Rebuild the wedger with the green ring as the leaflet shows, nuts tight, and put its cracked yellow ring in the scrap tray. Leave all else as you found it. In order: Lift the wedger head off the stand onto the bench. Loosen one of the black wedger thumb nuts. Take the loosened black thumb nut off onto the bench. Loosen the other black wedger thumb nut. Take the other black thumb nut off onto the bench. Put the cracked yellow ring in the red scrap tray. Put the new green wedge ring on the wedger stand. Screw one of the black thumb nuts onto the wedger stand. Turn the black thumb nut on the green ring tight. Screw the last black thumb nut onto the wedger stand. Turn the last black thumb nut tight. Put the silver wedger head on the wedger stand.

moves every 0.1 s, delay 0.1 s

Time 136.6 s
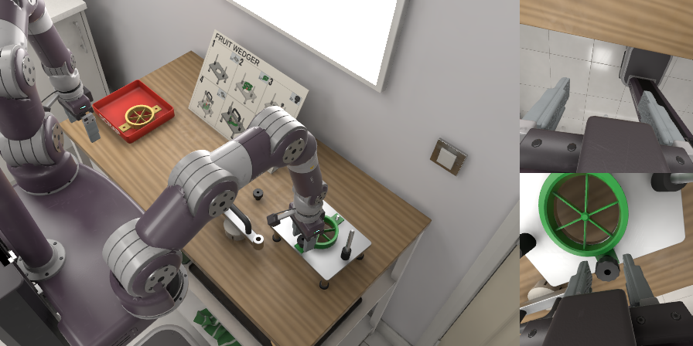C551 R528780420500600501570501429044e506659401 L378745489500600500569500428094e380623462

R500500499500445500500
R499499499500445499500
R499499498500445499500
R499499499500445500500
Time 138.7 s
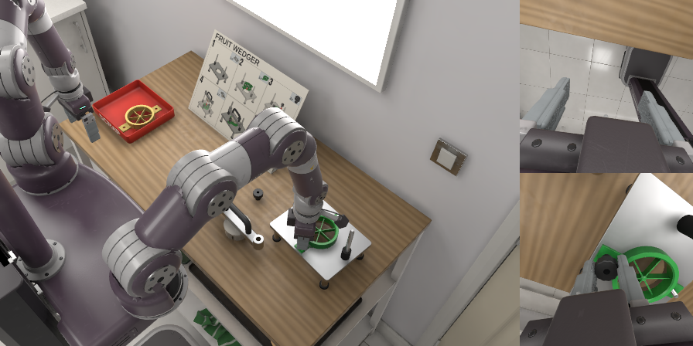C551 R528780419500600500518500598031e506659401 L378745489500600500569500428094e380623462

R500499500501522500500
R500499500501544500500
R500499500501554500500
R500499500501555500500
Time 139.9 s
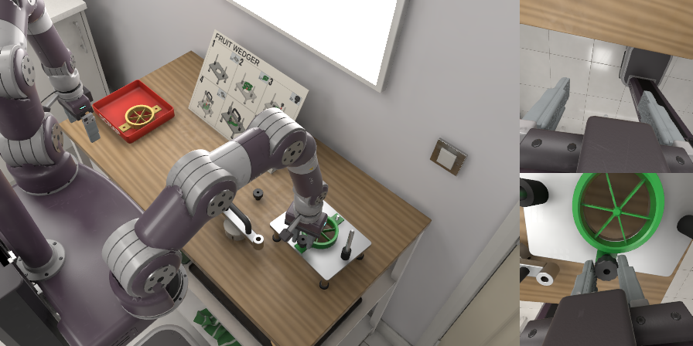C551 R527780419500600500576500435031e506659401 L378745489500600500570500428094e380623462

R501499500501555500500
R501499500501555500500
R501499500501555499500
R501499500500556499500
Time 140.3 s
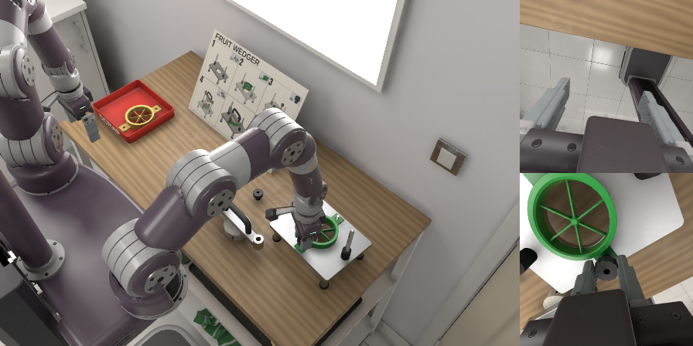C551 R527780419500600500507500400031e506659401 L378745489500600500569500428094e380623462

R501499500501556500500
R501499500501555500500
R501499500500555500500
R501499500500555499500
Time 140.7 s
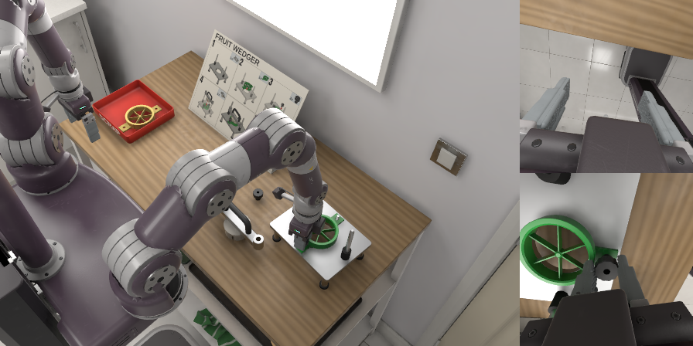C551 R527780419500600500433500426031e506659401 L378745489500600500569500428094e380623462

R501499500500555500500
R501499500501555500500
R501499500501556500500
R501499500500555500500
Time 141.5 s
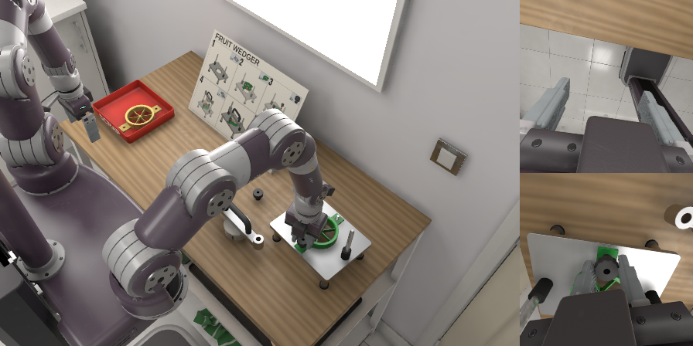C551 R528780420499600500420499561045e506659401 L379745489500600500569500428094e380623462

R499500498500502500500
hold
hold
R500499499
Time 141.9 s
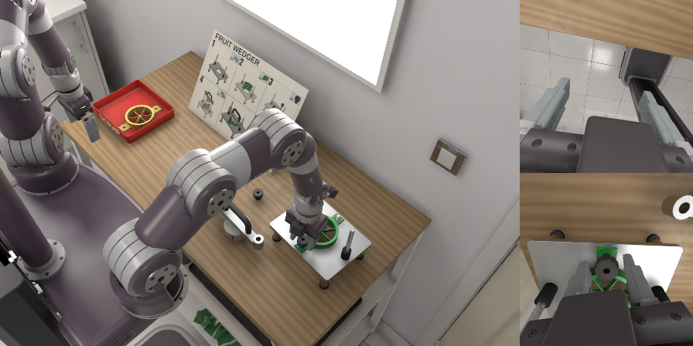C551 R528780420499600500421499561045e506660400 L378745489500600500570500428094e380623462

hold
hold
R499499499500478500500
R499499499500456499500
R500499499500446499500
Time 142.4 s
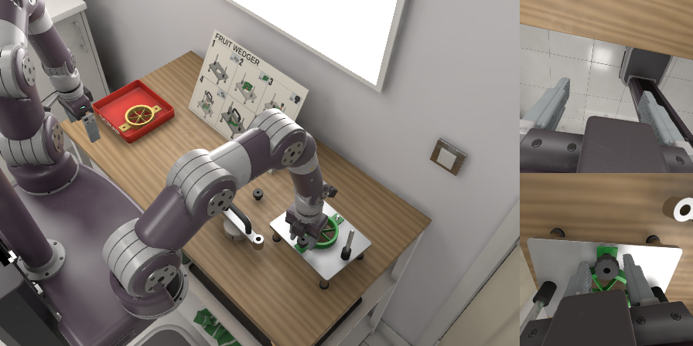C551 R528780420499600500410500543045e505659401 L378745489500600500569500428094e380623462

R500499499500445500500
R500499499500445500500
R500499499500445500500
R500499499500445500500
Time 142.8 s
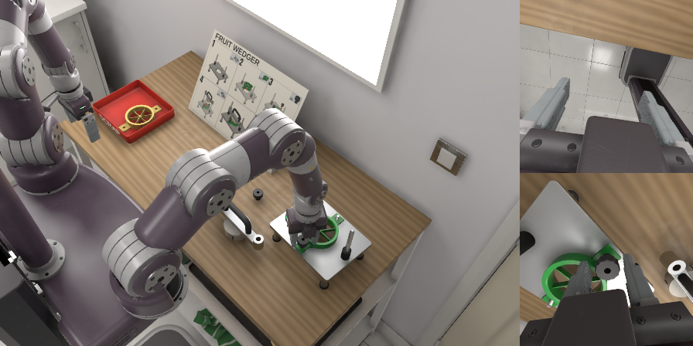C551 R528780420500600500410500456045e505659401 L378745489500600500569500428094e380623462

R500499499500445500500
R499499499500445500500
R499499499500445500500
R500500499500446500500e503499502 Le500500499
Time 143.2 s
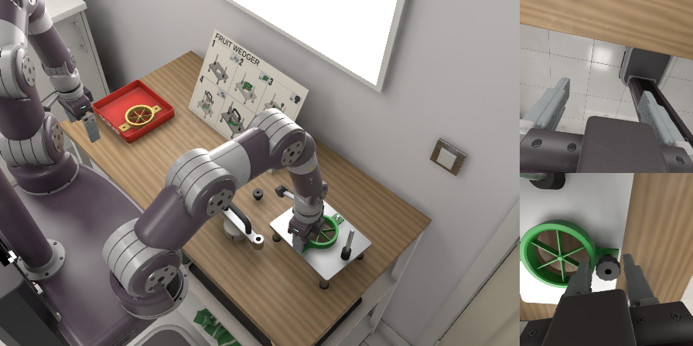C551 R528780420500600500459500409045e505659400 L378745489500600500569500428094e380623462

R500500499500445500500
R499500498500445500500
R499499499500445499500
R500499499500445499500
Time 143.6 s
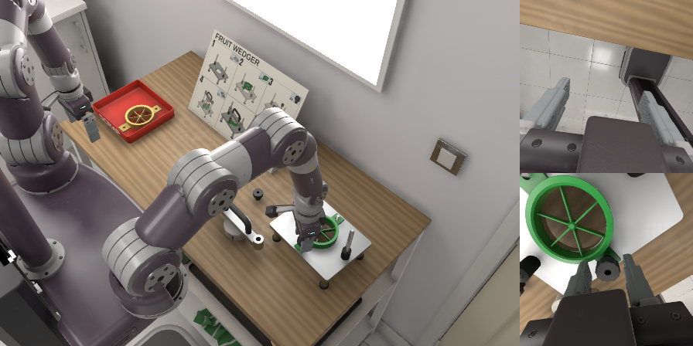C551 R528780420500600501537501407045e506659401 L379746489500600500569500428094e380624461

R500499499500446500500
R500499499500445500500
R500499499500445500500
R500499499500445499500
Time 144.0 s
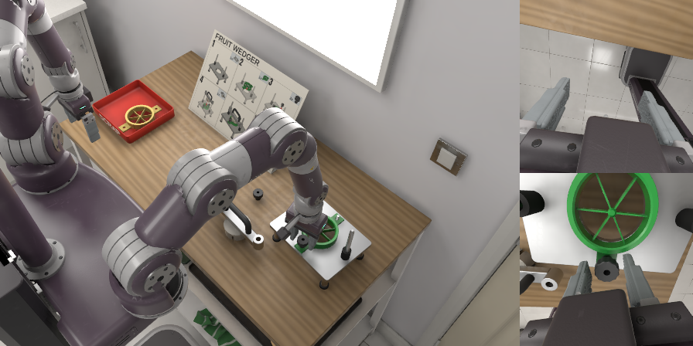C551 R528780420500600501596501470045e506659401 L378745489500600500570500428094e380624461

R499499499500445499500
R499499499500445499500
R500499499500445500500
R500500499499445500500
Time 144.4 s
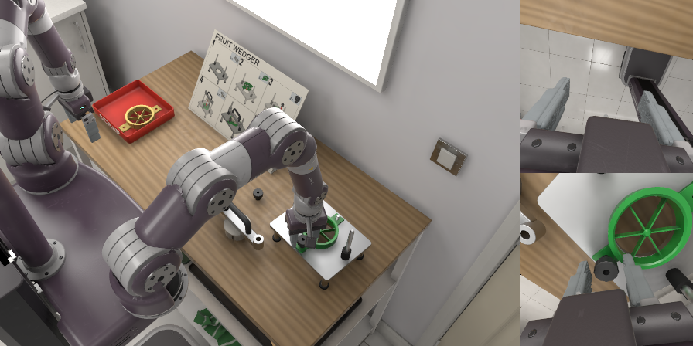C551 R528780420500600501588500548045e506659401 L378745489500600500569500428094e380624461

R499500498499445500500
R499499498500445500500
R500499499501446500500
R500499499500445499500
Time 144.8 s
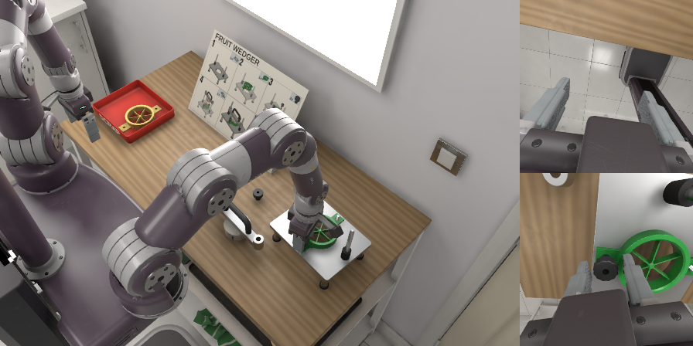C551 R528780420499600500536500593045e506659401 L378745489500600500569500428094e380624461

R499499499500449499500
R499499499500467500500
hold
hold
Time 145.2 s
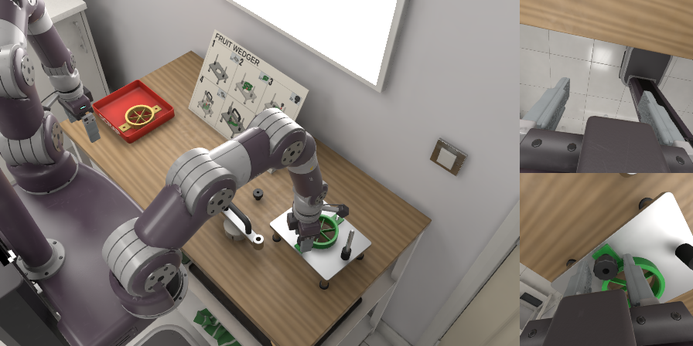C551 R528780420499600500478500598045e506659401 L378745489500600500569500428094e380624461

R500499499500500500460
R500499499500500500460
R500499499501500500469
hold
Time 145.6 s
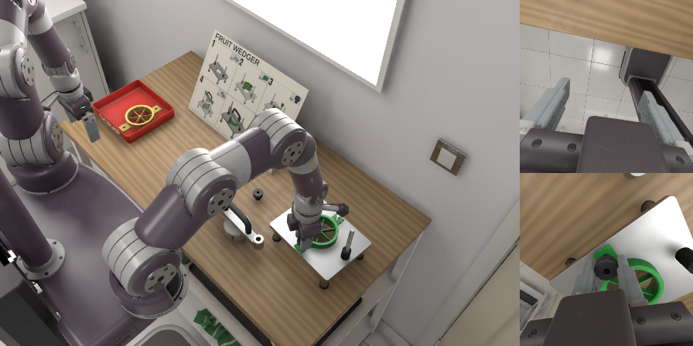C551 R528780419499600500478500598030e506659401 L378745489500600500569500428094e380624461

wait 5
R501499500
hold
hold
R501499500501523500500
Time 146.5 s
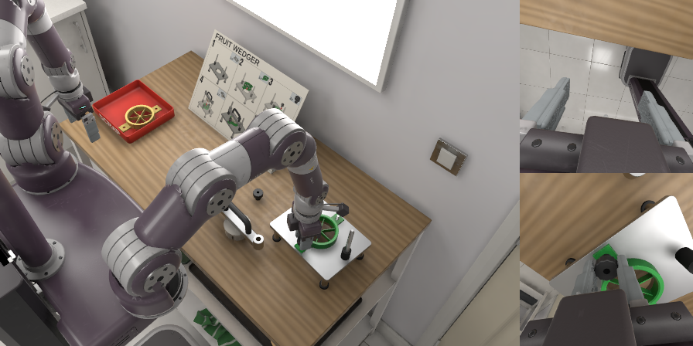C551 R528780419499600500478500598030e506660401 L378745489500600500570500428094e380624461

R501499500501545500500
R501499500500554500500
R501499500500555500500
R501499500501556500500
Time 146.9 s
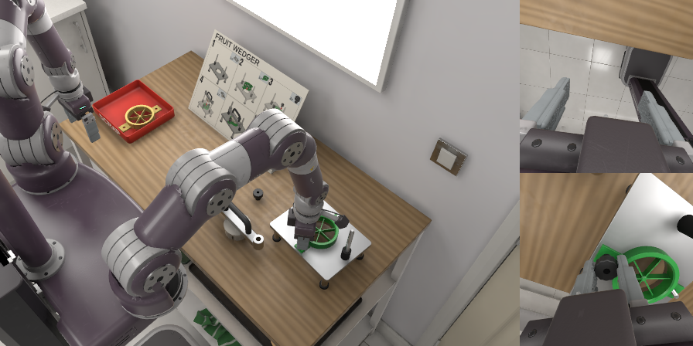C551 R528780419499600500537500593030e506660400 L378745489500600500569500428094e380624462

R501499500500556500500
R501499500500556500500
R501499500500555500500
R501499500500555500500
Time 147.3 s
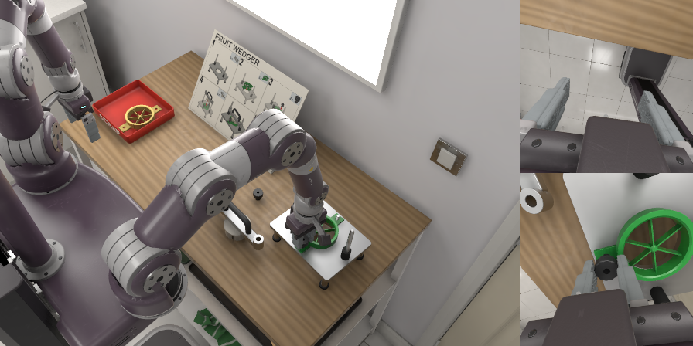C551 R528780419499600500593501538030e506660400 L378745489500600500569500428094e380624462

R501499500500555500500
R501499500500556500500
R501499500500556500500
R501499500500555500500
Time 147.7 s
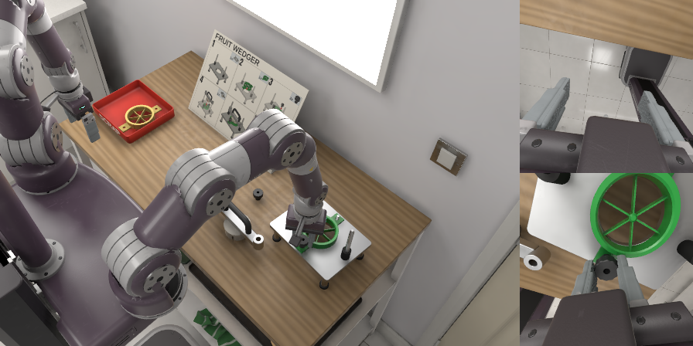C551 R527780419500600500592501460030e506660400 L378745489500600500569500428094e380624462

R502499500500555500500
R502499500500555500500
R502499500500555500500
R502499500500556500500
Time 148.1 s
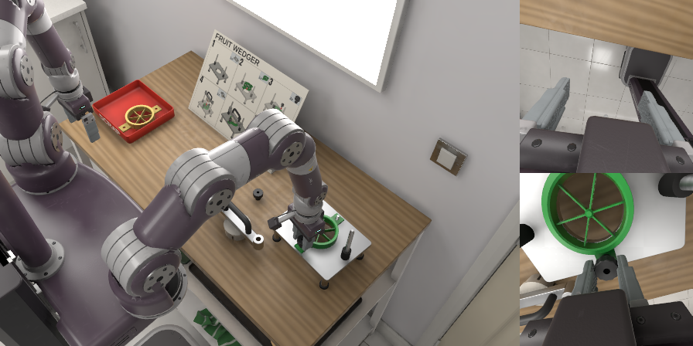C551 R527780419500600500536500407030e506660400 L378745489500600500570500428094e380624462

R502499500500556500500
R502499500500556500500
R502499500500556500500
R502499500500555500500
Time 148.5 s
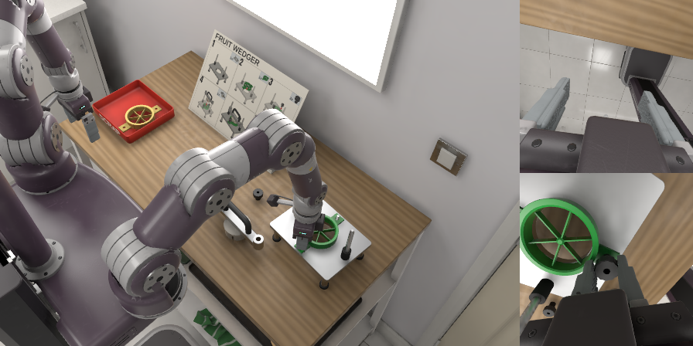C551 R527780419500600500459500409030e505660401 L378745489500600500569500428094e380624462

R502499500500556500500
R502499500500556500500
R501499500500556500500
R501499500500555500500
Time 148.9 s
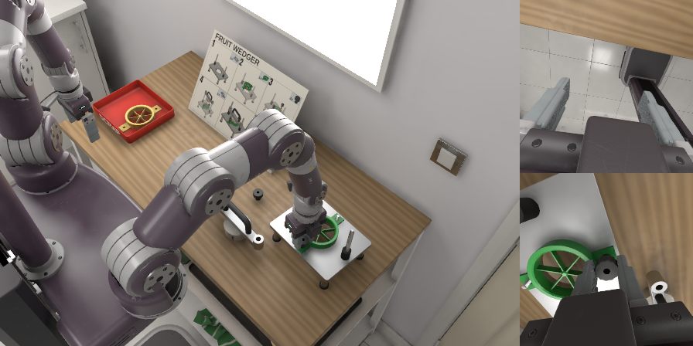C551 R527780420500600500406500466030e505660401 L378745489500600500569500428094e380624462

R501499500500556500500
R501499499500555500500
R501499499501552500514
R501499500501533500500
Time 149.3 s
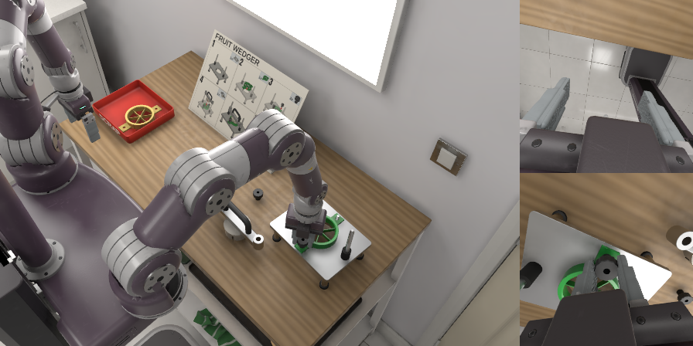C551 R528781420500600500410500543030e505660400 L378745489500600500569500428094e380624462

R501499499500514500500
hold
hold
hold
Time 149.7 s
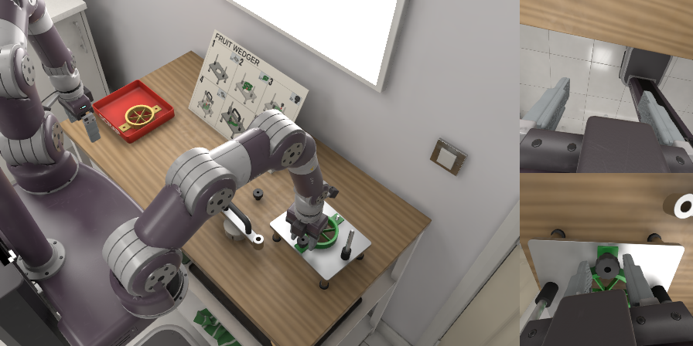C551 R528780420500600500421500561044e505660400 L378745489500600500570500428094e380624461

hold
R499499499500478500500
R499499499500456500500
R500500499500446500500
R500500499500445500500
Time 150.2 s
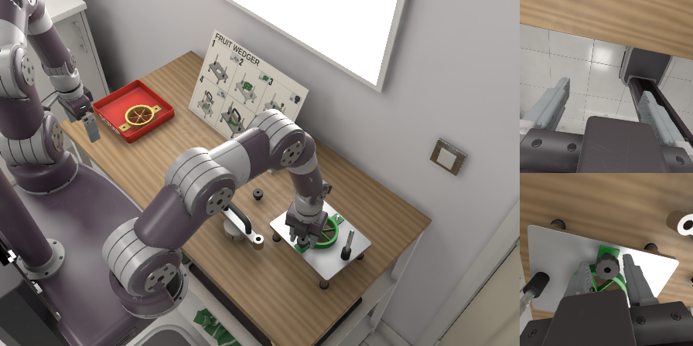C551 R528780420500600500401500515044e505660400 L378745489500600500569500428094e380624461

R499499499500445500500
R499499499500444500500
R500499499500445500500
R500499499500445500500
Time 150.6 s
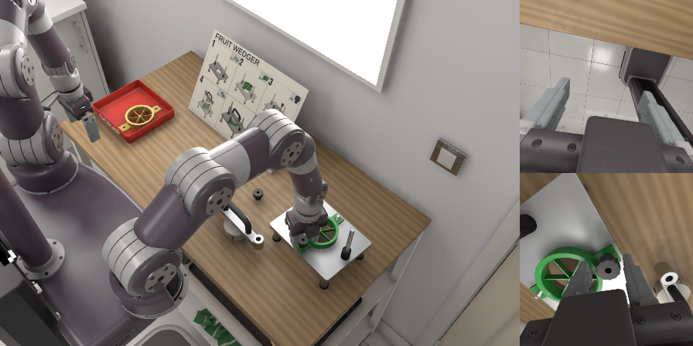C551 R528780420500600500415500448044e505660400 L378745489500600500569500428094e380624461

R500499499500445500500
R499500499500445500500
R499500499500445500500
R499499498500445500500
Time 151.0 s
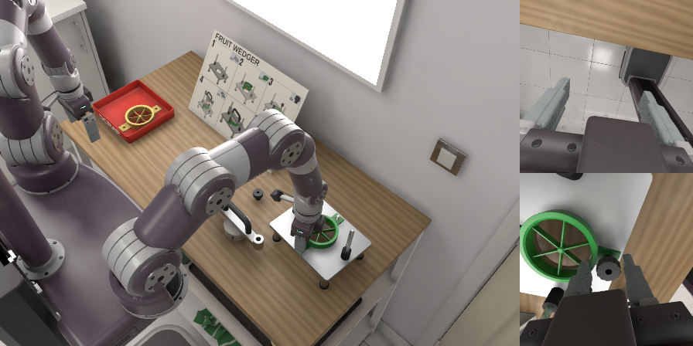C551 R528781420500600500478500402044e505660400 L378745489500600500569500428094e380624461

R500499498500445500500
R500499499500446500500
R500499499500446500500
R500499499500446499500
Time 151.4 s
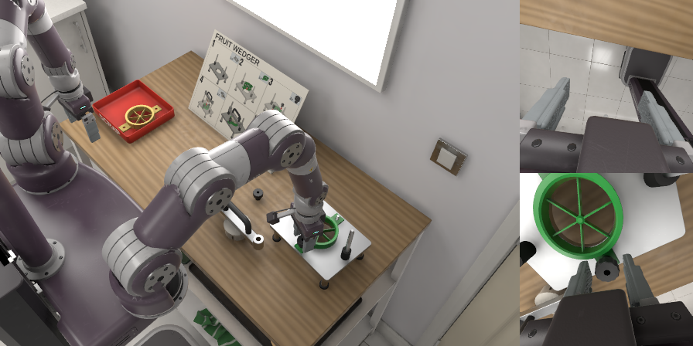C551 R528780420500600501562501422044e505660400 L378745489500600500569500428094e380624461

R500500499500445499500
R499499499499445500500
R499499499499445500500
R499499499500445500500
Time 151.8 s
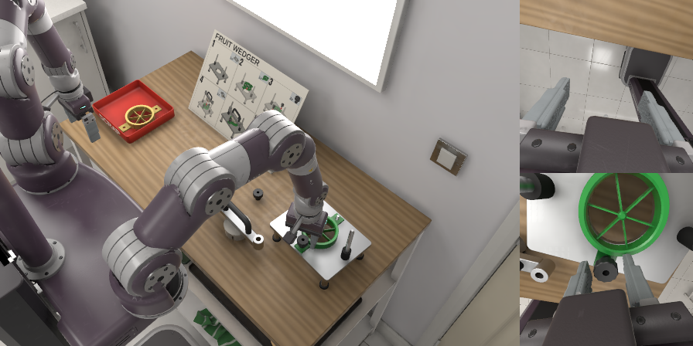C551 R528780420500600500598500481044e505660400 L378745489500600500569500428094e380624461

R500500499500446500500
R500499499500446500500
R500499499500445499500
R499499499500445499500
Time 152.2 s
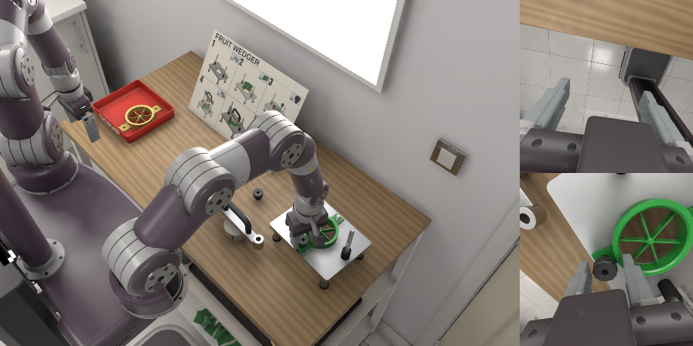C551 R528780420500600500577500564044e505660400 L378745489500600500569500428094e380624461

R499500498500445500500
R500499499500445500500
R500499499500445500500
R500499499500449500500
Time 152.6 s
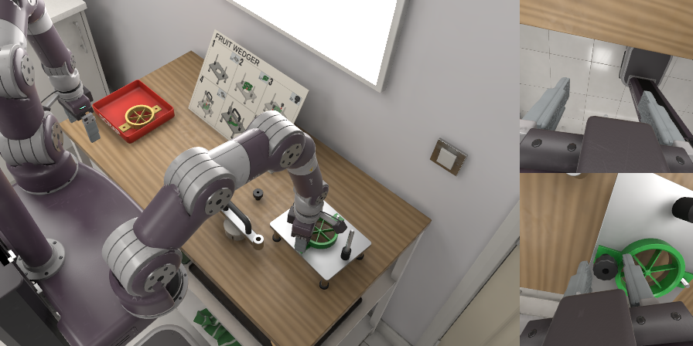C551 R528780420499600500508500600044e505660400 L378745489500600500569500428094e380624461

R499500499500467500500
hold
hold
R500499498501500500460
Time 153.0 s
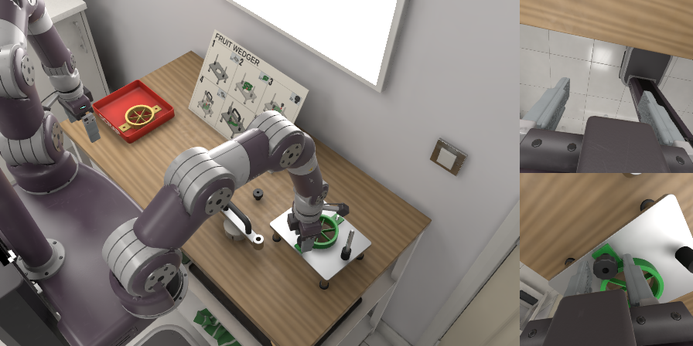C551 R528781420499600500479500598044e505660400 L378745489500600500569500428094e380624461

R500499498500500500460
R500499499500500500469
hold
hold
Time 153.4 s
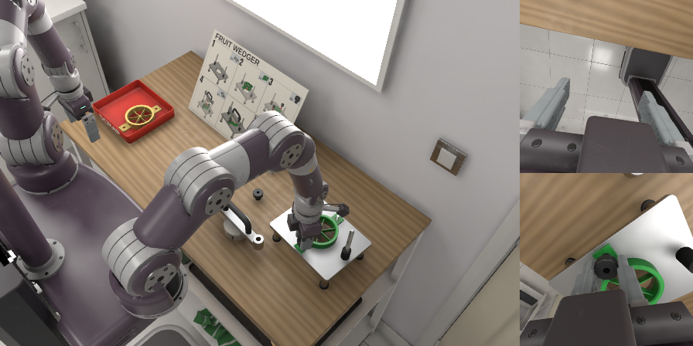C551 R528781420499600500478500598030e505660400 L378745489500600500569500428094e380624461

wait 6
R500499499500522500500
R500499499500545500500
R500499500500555500500
R500499500500555500500
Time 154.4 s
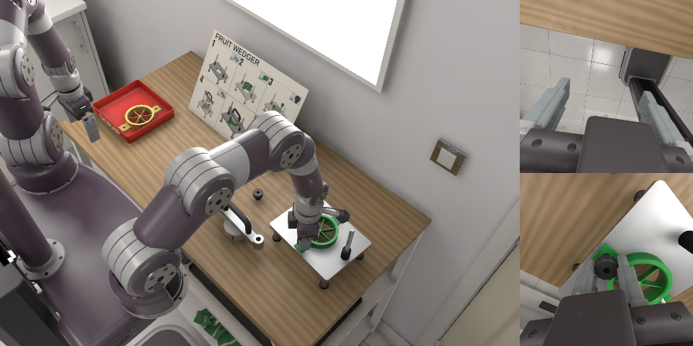C551 R528781419499600500519500598030e505660400 L378745489500600500569500428094e380624461

R500499500501554500500
R500499501501555500500
R500499501501555500500
R500499501501555500500
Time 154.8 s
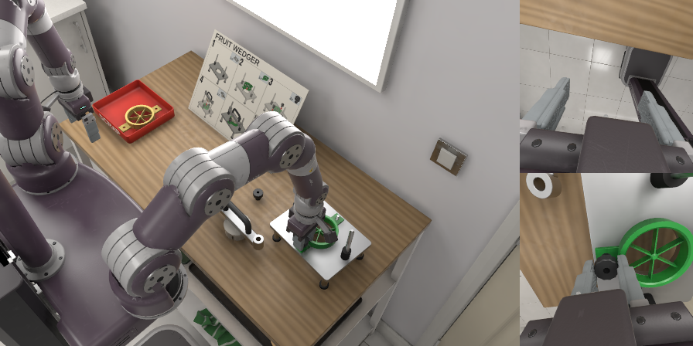C551 R528781419499600500583500555030e505660400 L378745489500600500569500428094e380624462

R501499501501555500500
R501499501501555500500
R501499501501555500500
R502499501501555500500
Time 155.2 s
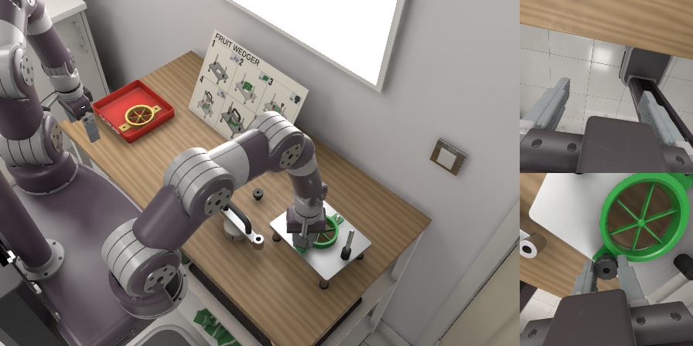C551 R527781419500600500598500479030e505660400 L378745489500600500569500428094e380624462

R502499501501555500500
R502499501501555500500
R502499501501555500500
R503499501501555500500
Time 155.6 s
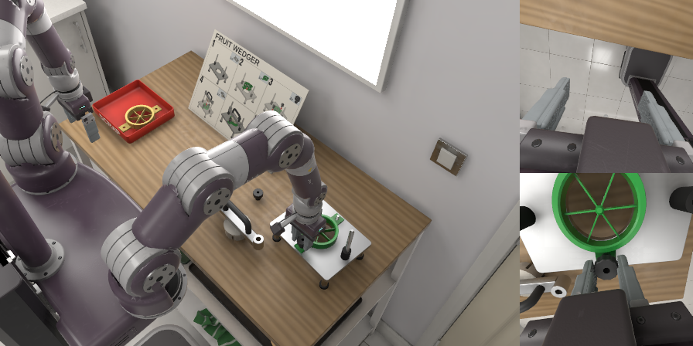C551 R527781419500600500554500416030e505660400 L378745489500600500570500428094e380624462

R503499501501555500500
R503499500500555499500
R503499500500555499500
R503499500500555499500
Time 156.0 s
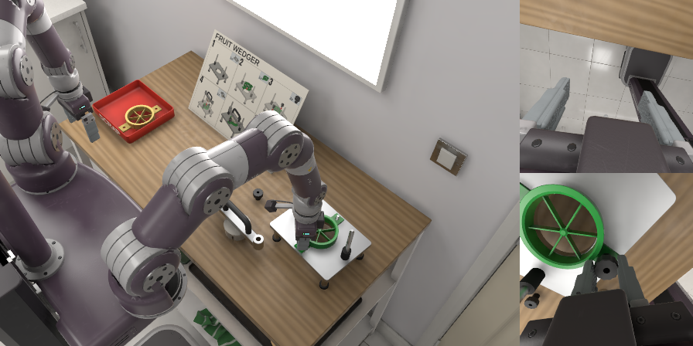C551 R527781420500600500477500403030e505660400 L378746489500600500570500428094e380624462

R503499499500555499500
R503499499500555499500
R503499499500555500500
R502499499500555500500
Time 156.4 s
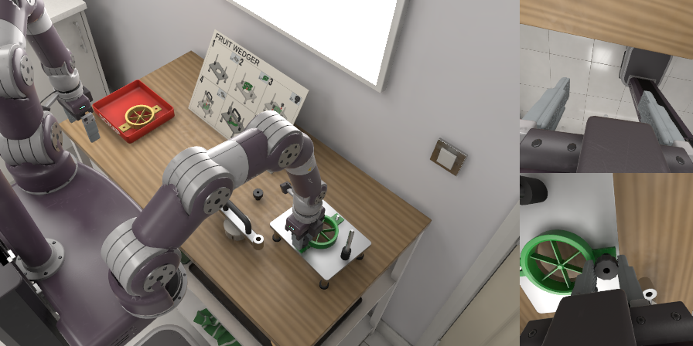C551 R527781420499600499410499457031e505661400 L378746489500600500570500428094e380624462

R502499499500555499500
R501499500501556499500
R501499500501557499500
R502499500500553500500
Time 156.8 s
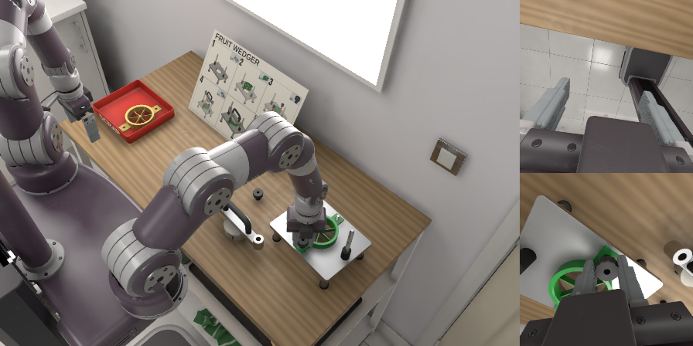C551 R527781420500600500406500533031e505661400 L378745489500600500569500428094e381624462

R501499499500535500500
R501499499500514500500
hold
hold
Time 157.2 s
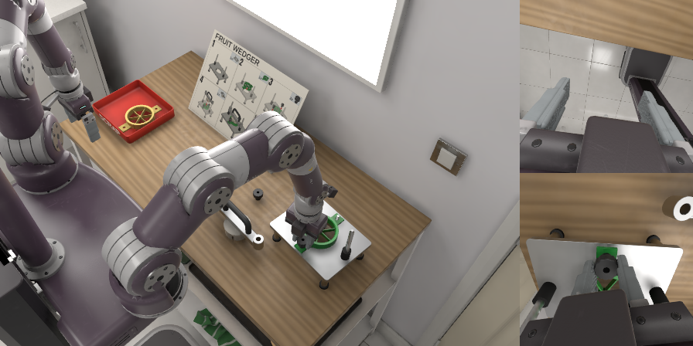C551 R528781420499600500420500560030e505661400 L378746489500600500569500428094e380624461

R500499498500501499518
hold
R500499498500501500500
hold
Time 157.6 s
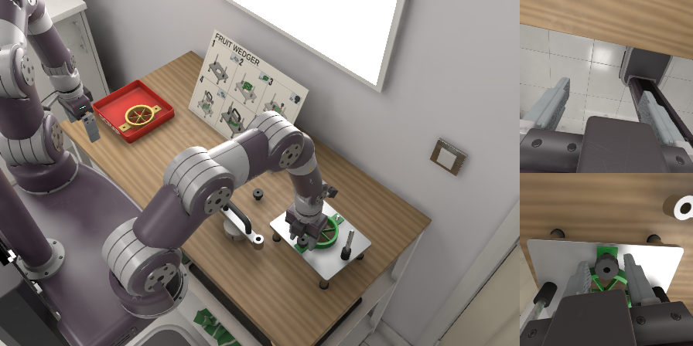C551 R528781420500600500420500560048e505660400 L378745489500600500569500428094e380624461

R499497499500499500500
R498488500500494500500
R496478502500486500500
R491476506500475500500
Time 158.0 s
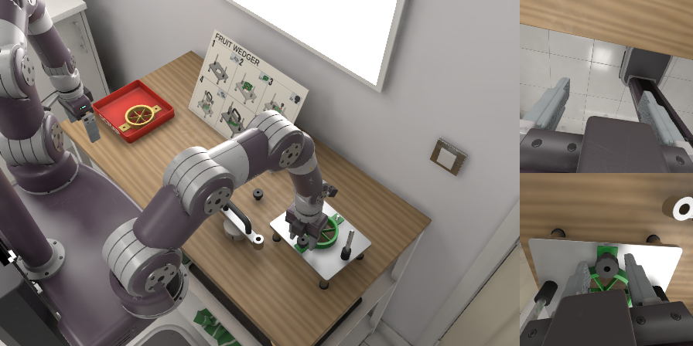C551 R528778420500600500417500556048e503656400 L379745489500600500569500428094e380624461

R486481511500466500500
R482486515500461500500
R480490518500460500500
R478493520500460500500
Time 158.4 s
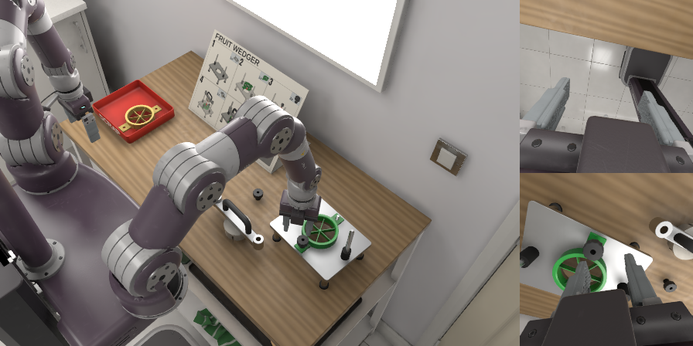C551 R521770427500600500400500502048e497651403 L378745489500600500570500428094e380624461

R477495521500461500500
R477497523500461501500
R478499524500461501500
R480502526500461500500
